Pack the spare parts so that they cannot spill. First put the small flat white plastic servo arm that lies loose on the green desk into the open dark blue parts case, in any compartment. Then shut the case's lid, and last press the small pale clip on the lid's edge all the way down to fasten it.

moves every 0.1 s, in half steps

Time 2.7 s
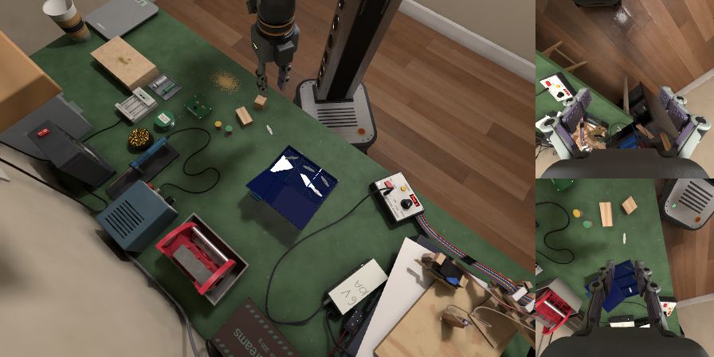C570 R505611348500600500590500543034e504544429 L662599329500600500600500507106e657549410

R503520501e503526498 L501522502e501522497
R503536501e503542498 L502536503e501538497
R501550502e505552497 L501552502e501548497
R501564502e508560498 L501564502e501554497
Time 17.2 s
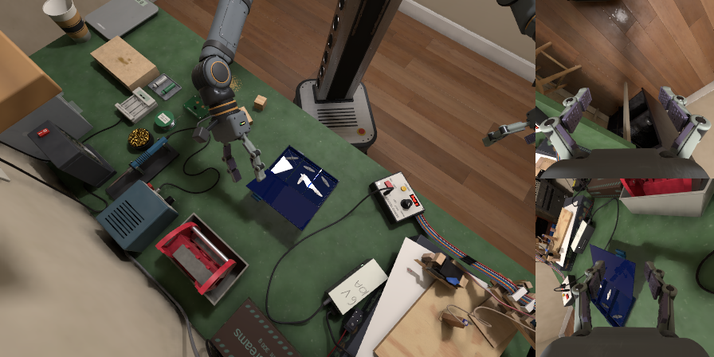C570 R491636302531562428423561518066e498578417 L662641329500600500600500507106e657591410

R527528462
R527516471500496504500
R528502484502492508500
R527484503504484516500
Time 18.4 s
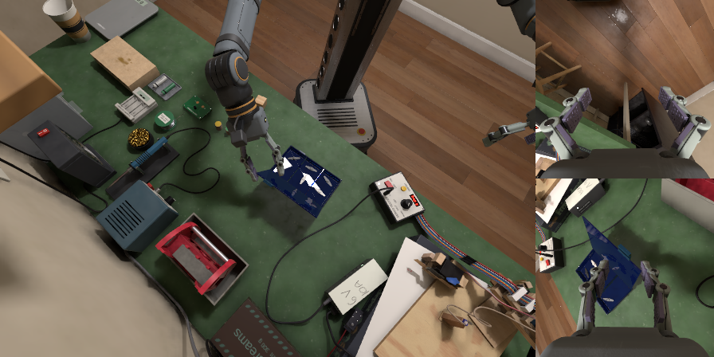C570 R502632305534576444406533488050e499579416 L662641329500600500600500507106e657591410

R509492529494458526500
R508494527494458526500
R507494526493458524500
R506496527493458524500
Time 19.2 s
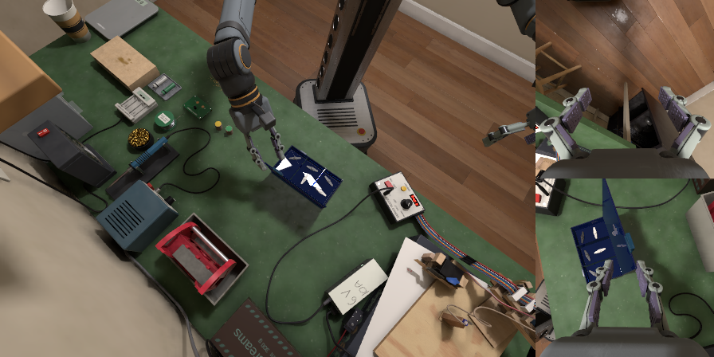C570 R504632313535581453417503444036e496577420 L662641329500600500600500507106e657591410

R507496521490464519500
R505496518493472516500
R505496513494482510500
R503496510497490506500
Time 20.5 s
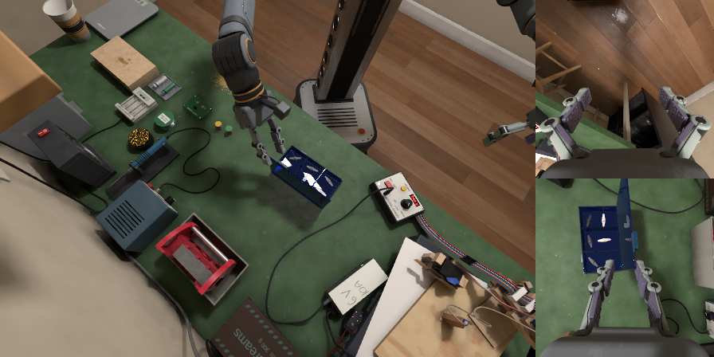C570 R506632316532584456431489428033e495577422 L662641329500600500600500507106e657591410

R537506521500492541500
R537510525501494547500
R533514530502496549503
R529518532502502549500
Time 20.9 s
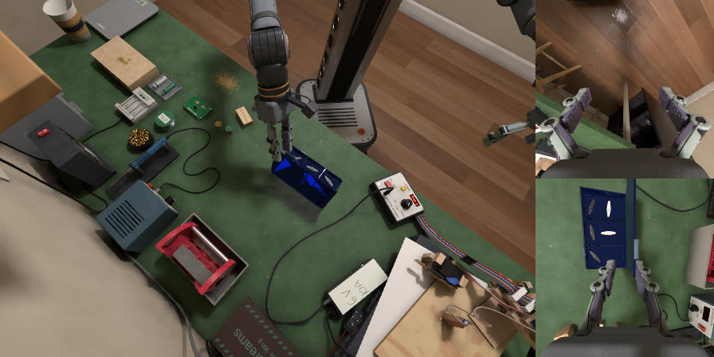C570 R512634319512590458439474425032e501583425 L662641329500600500600500507106e657591410

R525520532501506547500
R524522530499512547500
R524526530496514546505
R521530529493516545500
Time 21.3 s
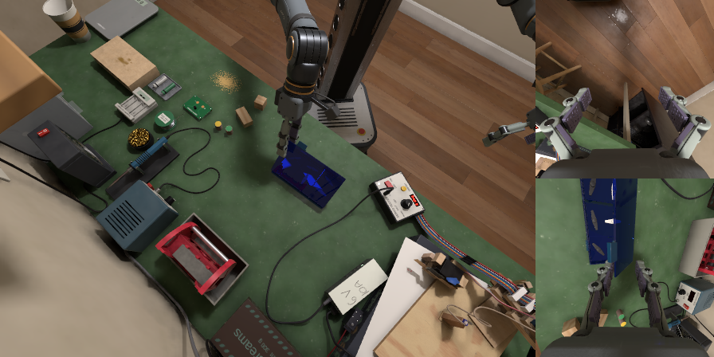C570 R516638324487590458444458428040e514592429 L662641329500600500600500507106e657591410

R521536529488516544504
R519540526486512536500
R517542522483508528500
R515538519
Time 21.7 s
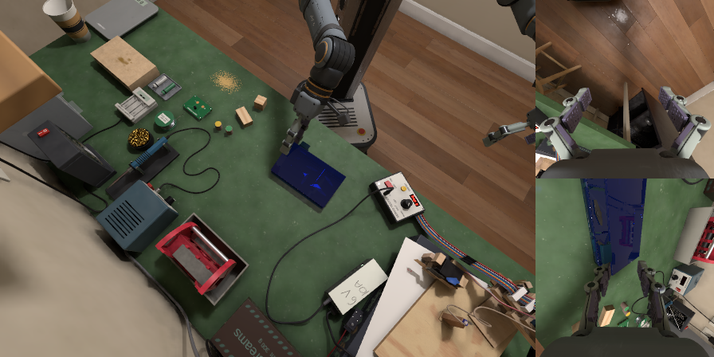C570 R519644328466582454450442436044e531598435 L662641329500600500600500507106e657591410

R512532516491502509500
R510520513
R507512512
R506506510
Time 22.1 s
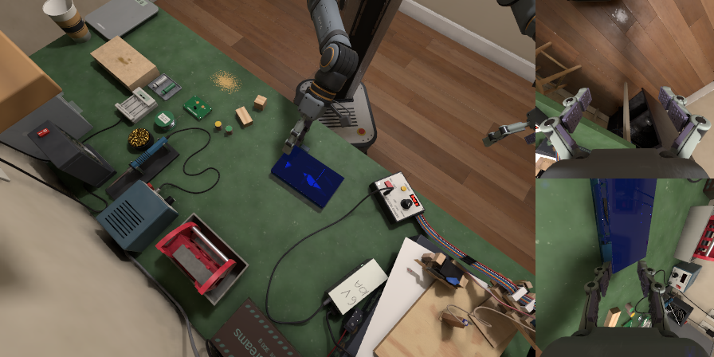C570 R520648330462578451452438438044e536599439 L662641329500600500600500507106e657591410

R506506510
R508504509
R509502511502500499500
R510488510505500497500
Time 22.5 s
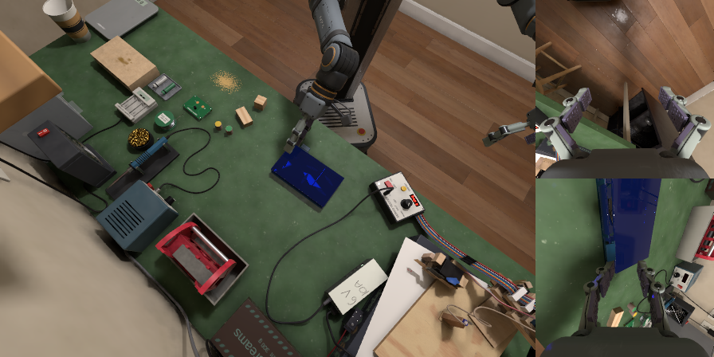C570 R521649331462579451451438438043e537599440 L662641329500600500600500507106e657591410

R515472506509500492500
R525470491515500489500
R535480476516500487500
R535490472515500489500
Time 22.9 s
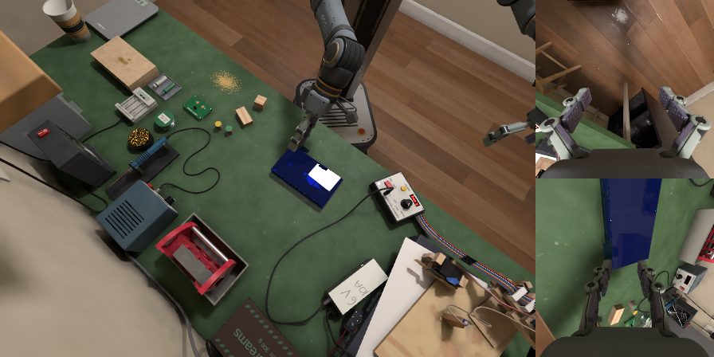C570 R524645331466583456449444434044e537599437 L662641329500600500600500507106e657591410

R527496478511500491500
R516498488
hold
hold
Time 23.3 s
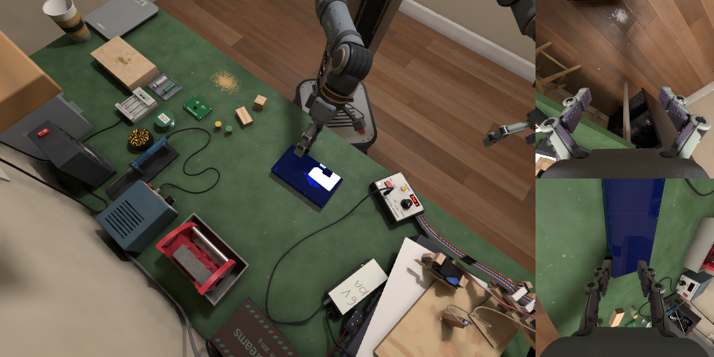C570 R528645327469586461447450432044e540599431 L662641329500600500600500507106e657591410

hold
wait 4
R498498501
hold
hold
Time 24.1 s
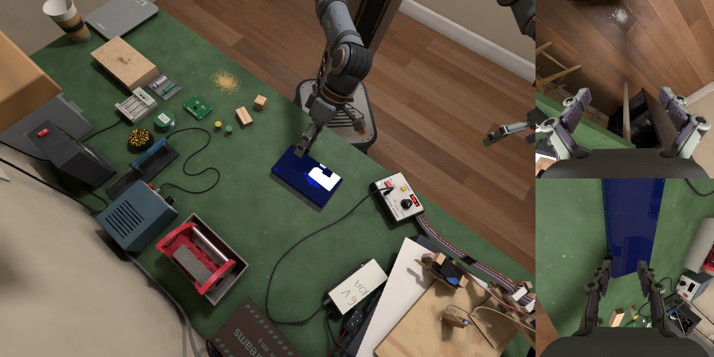C570 R528645327469586461447450432044e540599431 L662641329500600500600500507106e657591410

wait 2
R503508505
R504518507
R502526508
R500526504
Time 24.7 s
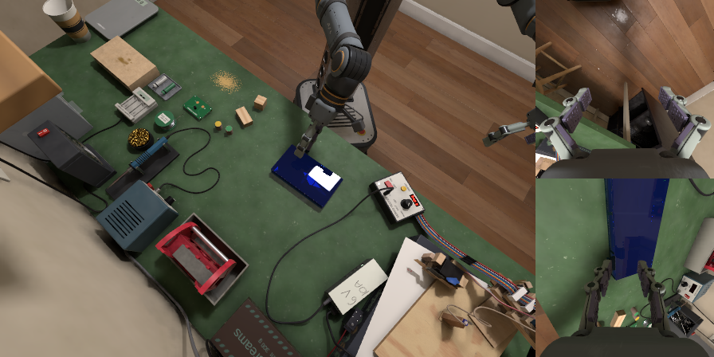C570 R528648328469586461447450432044e540599432 L662641329500600500600500507106e657591410

R498522501
R496520497
R494516494
R493514492
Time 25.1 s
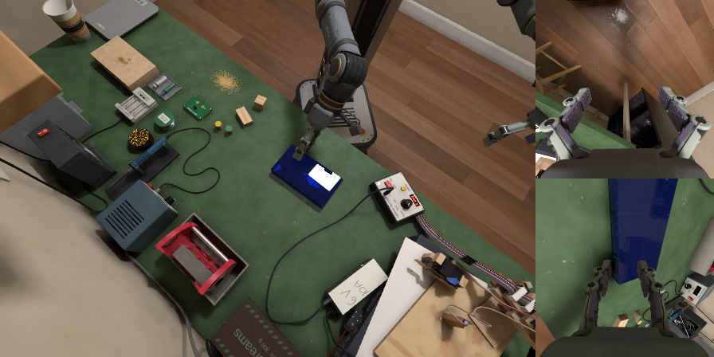C570 R528651327469586461447450432044e540599431 L662641329500600500600500507106e657591410

R495510496
hold
hold
hold
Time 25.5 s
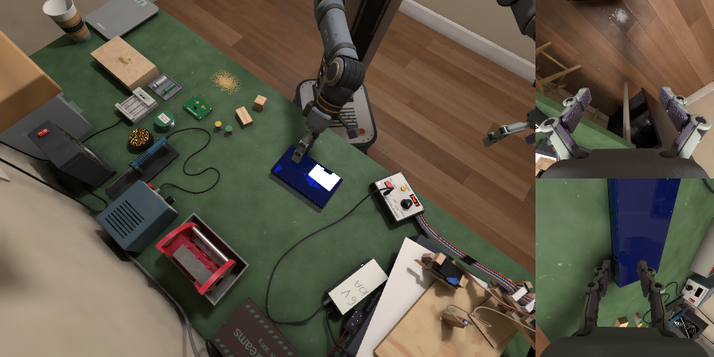C570 R527653327469586461447450432044e540599430 L662641329500600500600500507106e657591410

R506486510
R512474518500500500536
R516452521
R512432518502500499500
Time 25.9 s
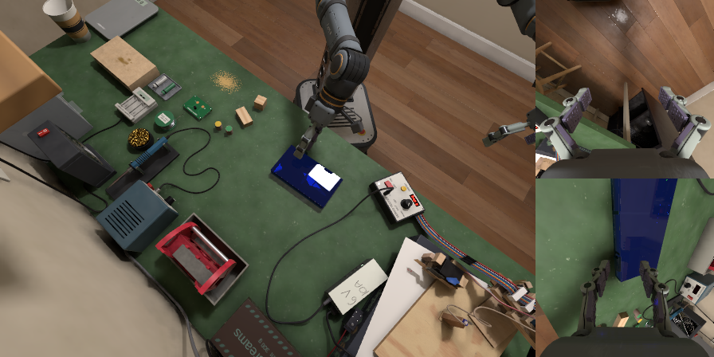C570 R529649329469586460447450432057e541599433 L662641329500600500600500507106e657591410

R509410511508500493500
R507398508514502488500
R503404505516500487500
R503420505516500488500
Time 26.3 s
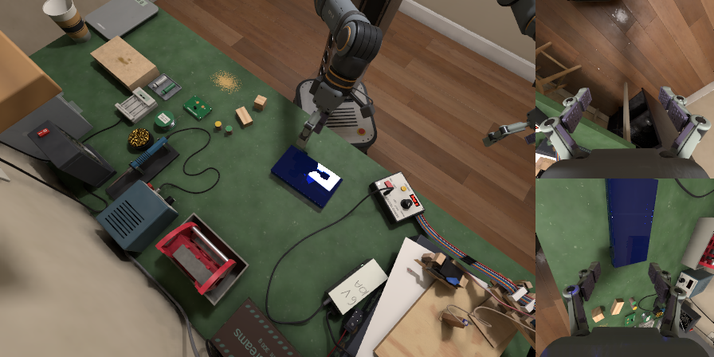C570 R530634330474590466444457429080e538599430 L662641329500600500600500507106e657591410

R502444503
R502462503509500495500
hold
hold
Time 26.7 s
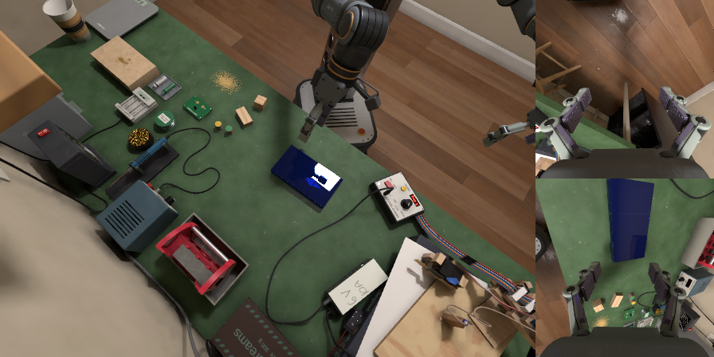C570 R530628330476592470443462427080e535598426 L662641329500600500600500507106e657591410

hold
hold
hold
hold
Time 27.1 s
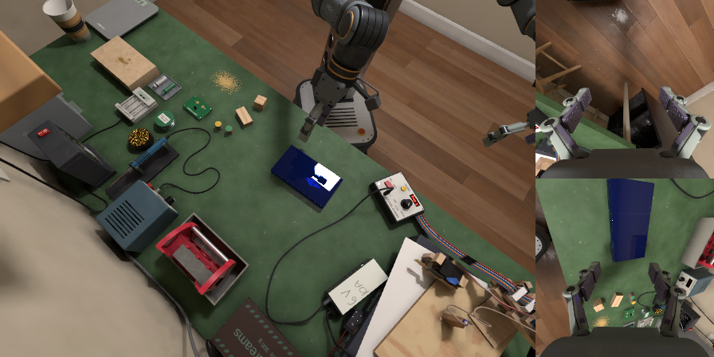C570 R530628330477593470443462427080e535598425 L662641329500600500600500507106e657591410

hold
hold
hold
hold
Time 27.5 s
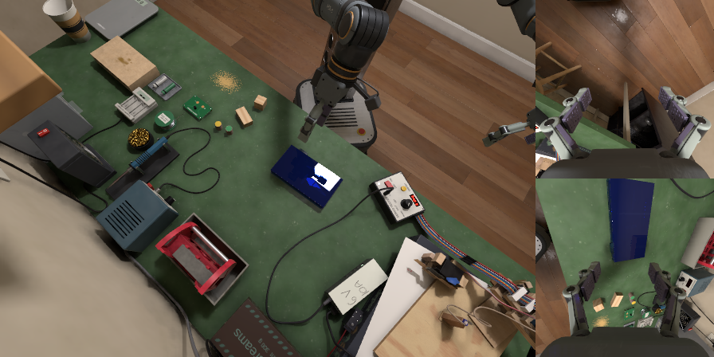C570 R530628330477593470443462427080e535598425 L662641329500600500600500507106e657591410

done
